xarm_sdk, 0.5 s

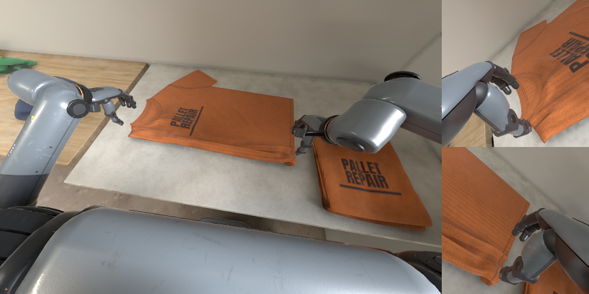R 419 -203 95, 0 0 -100, 100 -7 0, 63, tips 17 7 123, 27 87 124, 6 87 124, -16 87 121. L 459 409 98, 9 -1 -100, -99 8 -9, 63, tips 17 -7 123, 27 -86 124, 6 -87 124, -16 -86 121. Base. Head 8 58. Camera 118 10 488, 53 7 -85, 14 -99 0
right.set_servo_cartesian([419.5, -202.6, 94.7, -180.0, -0.2, 86.0])
right.set_gripper_position(559)
right.move_thumb(17.2, 7.0, 123.3)
right.move_index(27.2, 86.6, 124.4)
right.move_middle(5.6, 86.8, 124.3)
right.move_ring(-16.1, 86.6, 120.8)
left.set_servo_cartesian([458.6, 409.3, 98.1, -174.6, 0.1, -94.4])
left.set_gripper_position(557)
left.move_thumb(17.1, -7.0, 123.4)
left.move_index(27.2, -86.2, 124.2)
left.move_middle(5.6, -86.5, 124.3)
left.move_ring(-16.1, -86.2, 121.3)
base.move(0.0, 0.0, 0.0)
head.move(7.9, 57.9)

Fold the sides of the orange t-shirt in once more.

right.set_servo_cartesian([482.0, -212.5, 117.4, -180.0, -0.2, 85.5])
right.set_gripper_position(562)
right.move_thumb(16.9, 6.5, 123.3)
right.move_index(27.6, 87.3, 123.7)
right.move_middle(5.6, 87.3, 124.1)
right.move_ring(-16.3, 86.4, 120.5)
left.set_servo_cartesian([521.1, 408.7, 121.1, -177.2, -0.1, -94.8])
left.set_gripper_position(559)
left.move_thumb(17.0, -7.0, 123.1)
left.move_index(27.2, -86.1, 124.3)
left.move_middle(5.6, -86.6, 124.2)
left.move_ring(-16.5, -86.2, 121.3)
